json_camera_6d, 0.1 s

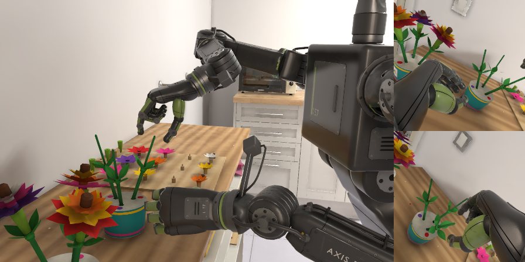R -96 5 838, -34 93 16, -92 -28 -29, 29, tips 15 16 124, 15 77 125, 7 43 74, -10 40 66, -22 39 60. L -56 130 692, -36 18 91, 93 10 35, 11, tips 15 -34 124, 21 -60 125, 4 -60 125, -12 -60 122, -28 -62 109. Base. Camera 419, 1 -97 -23
{"right": {"position": [-0.096, 0.005, 0.838], "rotation": [0.220, 0.240, -0.945, -0.916, -0.283, -0.285], "gripper": 0.029, "thumb": [0.015, 0.016, 0.124], "index": [0.015, 0.077, 0.125], "middle": [0.007, 0.043, 0.074], "ring": [-0.010, 0.040, 0.066], "little": [-0.022, 0.039, 0.060]}, "left": {"position": [-0.056, 0.130, 0.692], "rotation": [0.024, -0.978, 0.207, 0.931, 0.098, 0.352], "gripper": 0.011, "thumb": [0.015, -0.034, 0.124], "index": [0.021, -0.060, 0.125], "middle": [0.004, -0.060, 0.125], "ring": [-0.012, -0.060, 0.122], "little": [-0.028, -0.062, 0.109]}, "base": [0.000, 0.000, 0.000]}

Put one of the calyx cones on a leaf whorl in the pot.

{"right": {"position": [-0.095, 0.002, 0.838], "rotation": [0.220, 0.241, -0.945, -0.917, -0.280, -0.285], "gripper": 0.029, "thumb": [0.015, 0.017, 0.124], "index": [0.015, 0.077, 0.125], "middle": [0.007, 0.043, 0.075], "ring": [-0.010, 0.040, 0.066], "little": [-0.022, 0.039, 0.060]}, "left": {"position": [-0.056, 0.131, 0.691], "rotation": [0.023, -0.978, 0.209, 0.931, 0.097, 0.352], "gripper": 0.011, "thumb": [0.015, -0.034, 0.124], "index": [0.021, -0.059, 0.126], "middle": [0.004, -0.060, 0.125], "ring": [-0.013, -0.060, 0.122], "little": [-0.028, -0.062, 0.109]}, "base": [0.000, 0.000, 0.000]}
